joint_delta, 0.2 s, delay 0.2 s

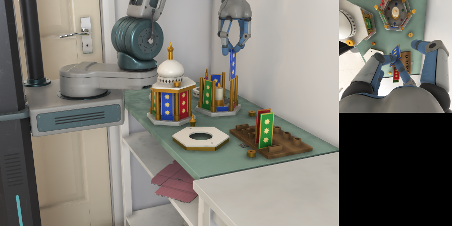R joints 31 -47 14 95 1 71 69, 568 18 1022, 0 0 -100, 60 -80 0, 0, tips 0 -9 158, 64 0 158, 0 9 157, -64 0 157. Torso joints 583. Base. Camera -173 -1286 1304, 34 88 -33, 93 -37 -1

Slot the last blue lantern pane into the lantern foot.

R455530490485490523695501t500504498i500500500m500494497r500500500 B500500500
